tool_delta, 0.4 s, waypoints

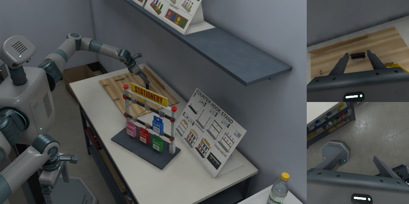R -362 985 724, 0 100 0, -12 0 -99, 128. L -54 1158 1818, 55 82 17, 32 -1 -95, 74. Base. Camera 1999, 0 60 80, 100 0 0

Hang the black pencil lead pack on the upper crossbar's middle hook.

R500500500500500500500 L487500517500500500500 B500500500
